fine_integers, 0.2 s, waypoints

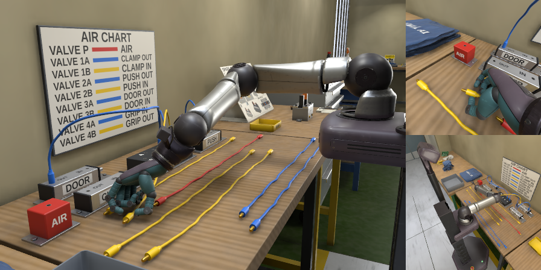R 480 476 8, -13 46 -88, 96 26 0, 14, tips 17 26 107, 17 68 108, 7 43 74, -10 40 66, -21 39 60. Base. Camera 0 1032 366, 46 -86 -24, -89 -47 -2
48038,47594,785,-16442,-21560,-4231,1398,1724,2644,10664,1716,6772,10760,655,4312,7402,-963,4017,6620,-2122,3899,5993,0,0,0

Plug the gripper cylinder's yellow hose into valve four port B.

47996,47675,-216,-16478,-21534,-4242,1422,1727,2638,10665,1704,6797,10827,656,4314,7414,-966,4023,6617,-2100,3892,6041,-7,-6,0
